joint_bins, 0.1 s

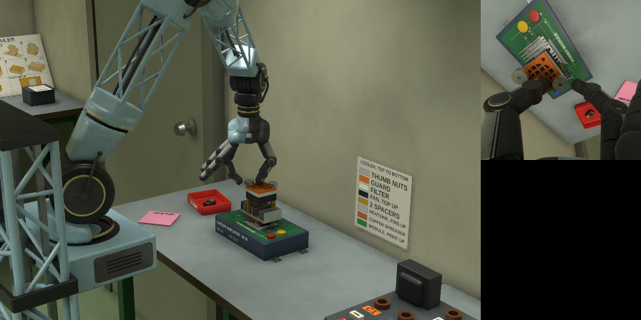R joints 19 27 39 115 -24 46 -105, 621 127 185, 0 0 -100, -75 66 0, 33, tips 0 -29 176, 30 122 159, 0 27 178, -30 125 157. Torso joints 546. Camera -611 -1433 896, 58 75 -32, 79 -61 0

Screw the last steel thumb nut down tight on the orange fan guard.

134 131 137 128 122 130 97 56 128 128 128 128 128 128 128 128 128 128 128 128 128
